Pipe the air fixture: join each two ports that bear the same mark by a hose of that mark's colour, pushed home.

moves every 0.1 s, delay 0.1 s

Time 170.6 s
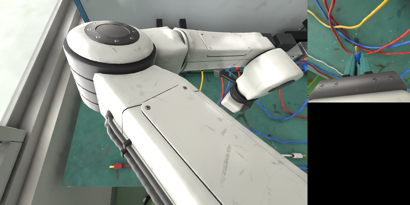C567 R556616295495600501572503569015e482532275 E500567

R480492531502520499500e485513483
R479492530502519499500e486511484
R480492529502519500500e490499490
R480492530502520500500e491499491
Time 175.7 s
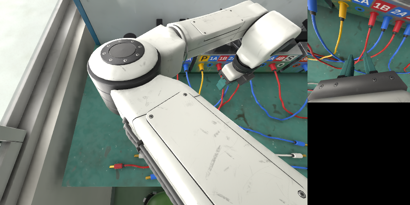C567 R571610311508600505589490544030e489543279 E500567

R545502468496484496500
R545502469496484497500
R545503468496484497500
R545502468496484497500
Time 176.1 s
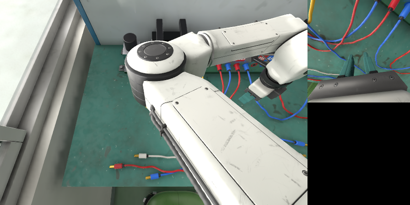C567 R590611298512599502576489564030e501549285 E500567

R545502468496484497500
R546502468495485497500e537516511
R545502468495485497500e539514510
R545502468496484497500
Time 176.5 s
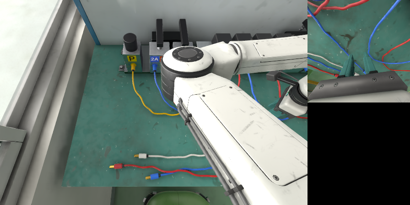C567 R609612285516599498559491580030e517556289 E500567

R545502468495484497500
R545502468495485497500
R545502469495485497500
R544502468495485498500
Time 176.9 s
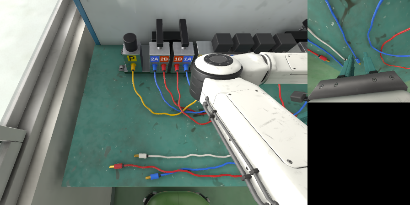C567 R628613271521598496540496592030e535563290 E500567

R538503473495487498500
R529507479496490498500e528509496
R518507488498494499500e517505497
R507504494
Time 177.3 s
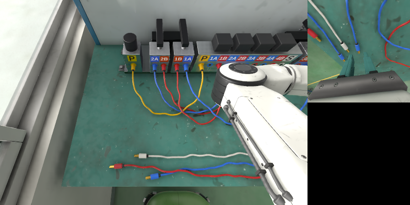C567 R641615262523597494525500597030e548568289 E500567

hold
hold
hold
R500507500
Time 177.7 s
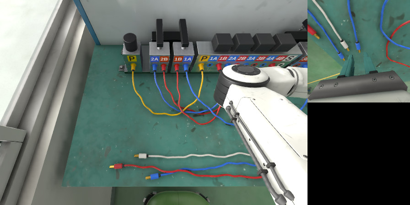C567 R641616262523597494525500597030e548568289 E500567

R500515500500499500500
R500523500
R500526501
R499526500
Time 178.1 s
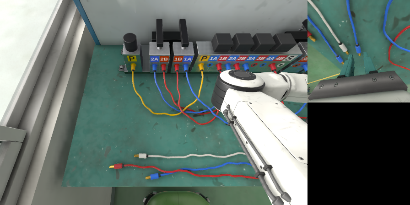C567 R641625262523597494524500597030e547572286 E500567

R499523500500499500500
R499518500
R500513500
R500507500
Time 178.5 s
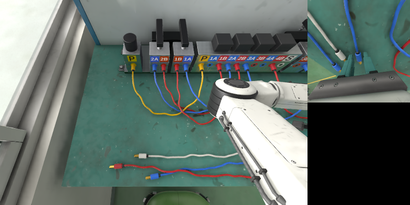C567 R641633262523597494523500597030e546576284 E500567

hold
R500500500
R500500500500500500470
hold
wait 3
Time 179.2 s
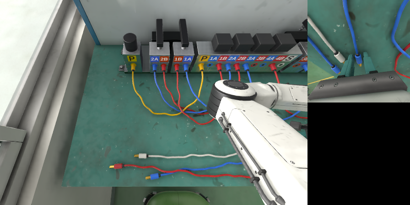C567 R641633262523597494523500597030e546576283 E500567

hold
hold
hold
R500497500
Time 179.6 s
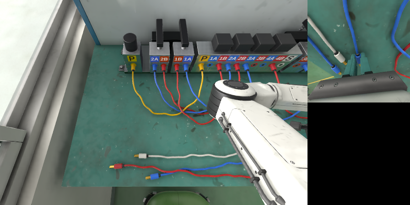C567 R641633262523597494523500597016e546576283 E500567

R498486501500499500500e500491506
R495475504500497500500
R486476512500491502500
R477483519499485503500
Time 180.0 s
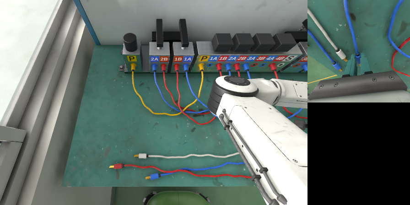C567 R639627263523597495520500598016e544573286 E500567

R471489524499482503500
R470492525499481503500
R470493525499481503500
R471493525500481503500
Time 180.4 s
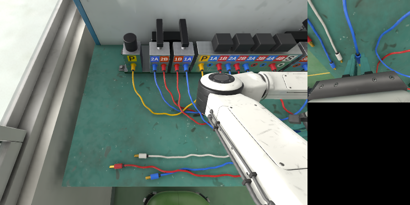C567 R627622273520598499494502600016e532572285 E500567

R471493525500481503500
R471493525500481502500e475495497
R470494524500481502500
R470494524500481502500
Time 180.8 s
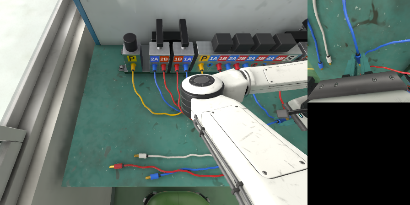C567 R615619284517599504466502594016e522571283 E500567

R471493524500481502500
R471493525501482502500
R471493525501482501500
R470493524501481501500
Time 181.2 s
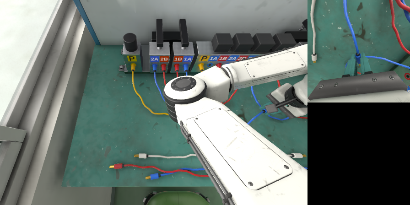C567 R602617294512599509442500582016e512570280 E500567

R470493524501481501500
R471493525501481501500e481495494
R471493525502481500500e481495493
R471493525502481500500e482497492
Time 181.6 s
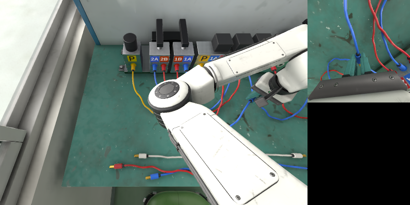C567 R590614305509599513422499562016e504569277 E500567

R471493525502481500500e484497492
R471493524502481500500
R470492524502481499500
R470493525502481499500
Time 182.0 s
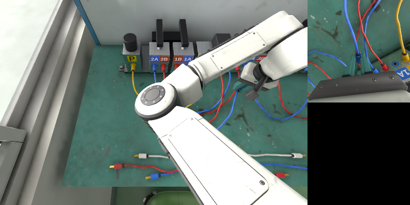C567 R578611315505598518408498538016e498568274 E500567

R471493525503481499500
R472495525503482499500
R473503527503483499500
R476513528503485499500e496503495
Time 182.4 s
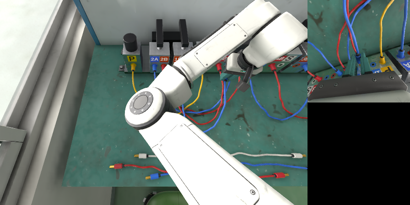C567 R564610327501597523400499509016e495568271 E500567

R485520523502490499500e499504497
R494521515
R499513507
R500504501
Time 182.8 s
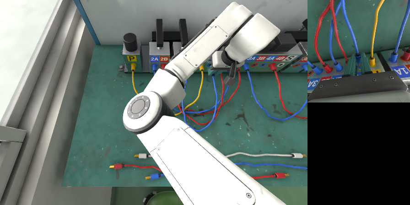C567 R560617334500597524400500500016e495570270 E500567

R500500499
hold
hold
R501499503
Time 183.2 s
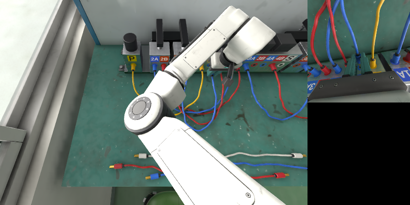C567 R560617334500597524400500500016e495570270 E500567

R501498507
R500498509
R500499509
R500500509
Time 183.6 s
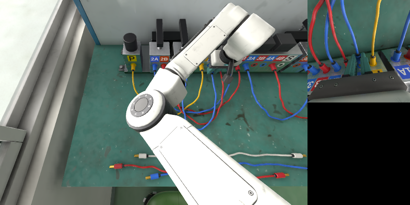C567 R560617338500597524400500500016e496569271 E500567

R501499509
R500499512503500500500
R501498515505500500500
R500497514506500499500
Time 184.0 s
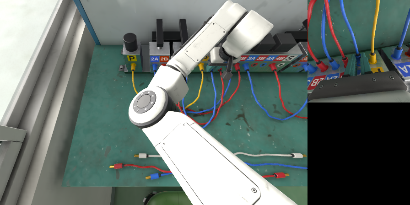C567 R560617340499597524400499500016e497569273 E500567

R500497518507500499500
R500496517
hold
hold
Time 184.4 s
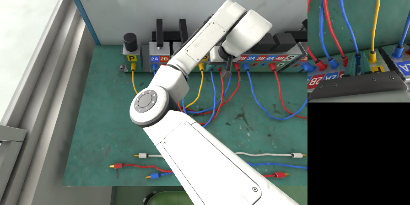C567 R560617341500597525400500500016e498569273 E500567

R500498507503500499500
R501499501500501499511
R501499500
R501499500501501500500
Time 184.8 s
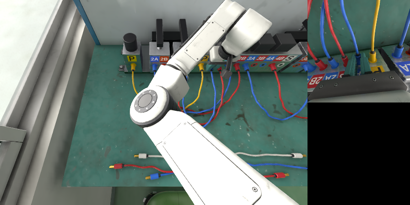C567 R560617341500597523400500500016e498569273 E500567

hold
hold
hold
R500498499500500500504
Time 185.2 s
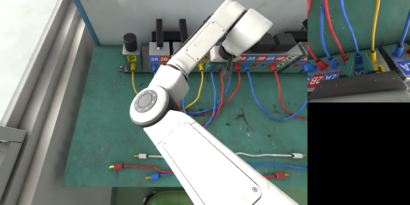C567 R560617341500597524400500500027e498569273 E500567

R499487495
R497476490500502500500e491489500
R490478481499508501500e482489493
R483486472498515501500e475494484
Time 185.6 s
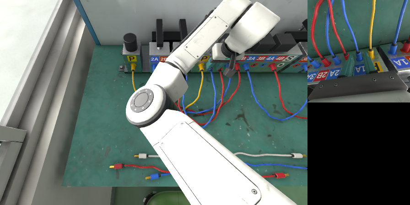C567 R557609335501597523400499508031e494566272 E500567

R480494467497518501500
R479498466497519501500
R479501467497519501500
R479501467498519501500
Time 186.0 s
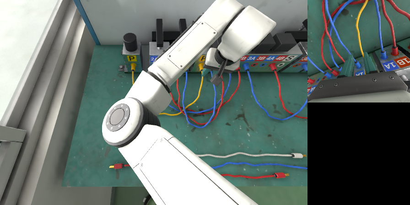C567 R550608323505598519405499532031e483566261 E500567

R479501467498519501500
R479500467498519501500e476495470
R479500467498519500500e477494469
R479501467498519500500e479495467
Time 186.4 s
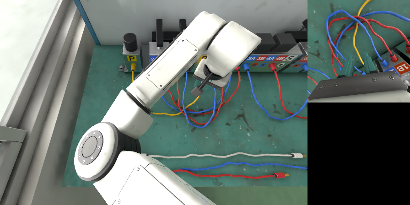C567 R541608309509598515418499557031e473565248 E500567

R479501467498519500500e481496465
R479500467499519499500e482494464
R479500467499519499500
R479501467499519499500
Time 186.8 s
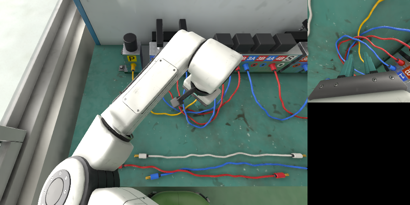C567 R532609295514598511437500577031e465563232 E500567

R480501467499519499500
R479500467500519499500
R479500467500519499500
R479501467500519498500
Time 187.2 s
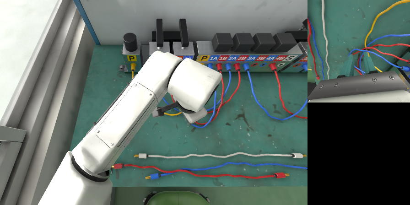C567 R523609281517598506460501592031e460560215 E500567

R479501468500519498500
R479500468501519498500
R480500468501519498500
R481500468501518497500
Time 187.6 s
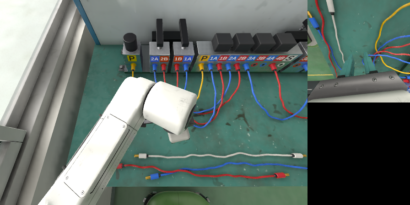C567 R514609268522598502487501599031e458555196 E500567

R483501473500515498500
R487501480500512499500
R493501489500507499500
R497500496
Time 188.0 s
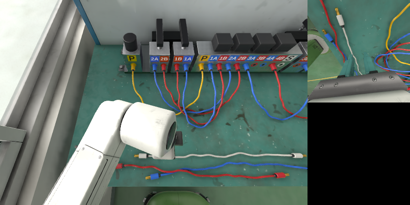C567 R509610259524597499504500600031e459552185 E500567

hold
hold
hold
B500499500
B499494500
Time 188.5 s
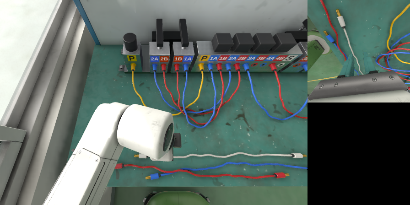C567 R509610259524597499504500600031e459552185 E500567

B499487500
B499480500
B498474500
B497468501
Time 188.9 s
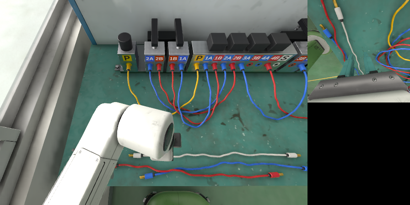C567 R509610259524597499504500600031e459552185 E500567

B497462501
B497457500
B496453500
B496449501
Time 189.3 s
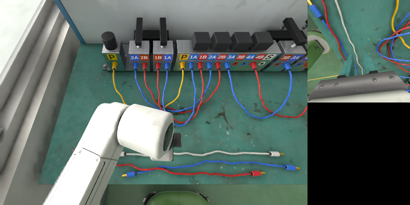C567 R509610259524597499504500600031e459552185 E500567

B496445501
B495442500
B495440500
B495438501
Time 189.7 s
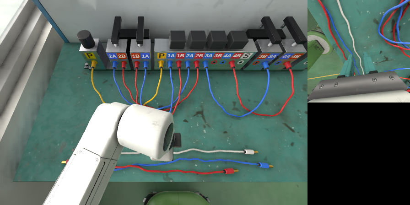C567 R509610259524597499504500600031e459552185 E500567

B495438501
B495438500
B495439500
B495441501
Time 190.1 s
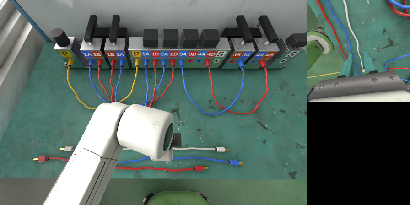C567 R509610259524597499504500600031e459552185 E500567

B495443501
B496446501
B496450500
B496454500
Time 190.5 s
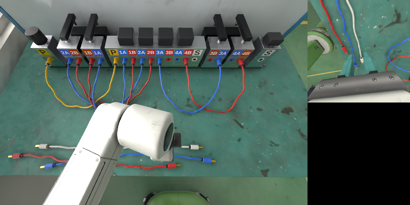C567 R509610259524597499504500600031e459552185 E500567

B497459501
B497465501
B498471500
B498477500
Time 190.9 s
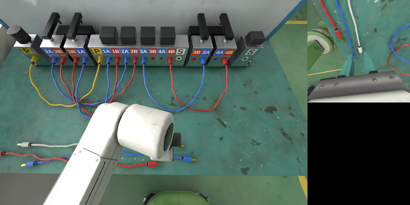C567 R509610259524597499504500600031e459552185 E500567

B499483500
B499489500
hold
hold
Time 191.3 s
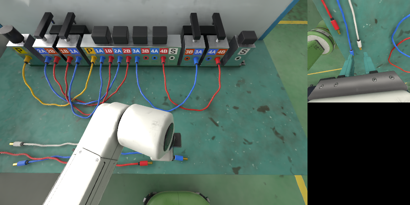C567 R509610259524597499504500600031e459552185 E500567

hold
hold
hold
R500501500
R501505500
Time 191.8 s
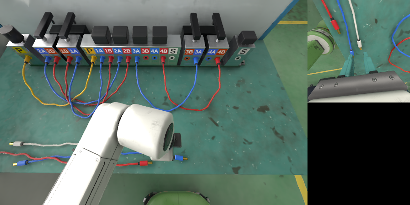C567 R509610259524597499504500600031e459552185 E500567

R502511500
R503521501
R503529501
R503529501
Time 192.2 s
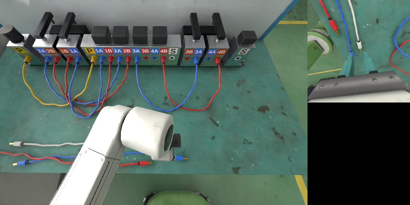C567 R510616259524597499504500600031e461557185 E500567

R502522500
R501512500
hold
hold
